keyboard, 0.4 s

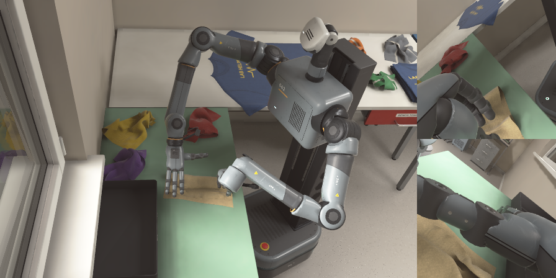R -20 1284 1027, 1 100 -5, 2 -5 -100, 96, tips 124 3 33, 33 143 96, 6 153 102, -22 144 97. L 177 1293 985, -1 100 1, 7 1 -100, 20, tips 17 -28 123, 25 -64 125, 6 -65 125, -14 -64 122. Base. Camera 2133, 6 72 70, 100 -8 0

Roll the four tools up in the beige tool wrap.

R> d24 f15 w25 k7 q2 L> a24 f2 s12 i1 e3 x10 index -1 2 -1 middle 0 3 0 ring 0 2 -1
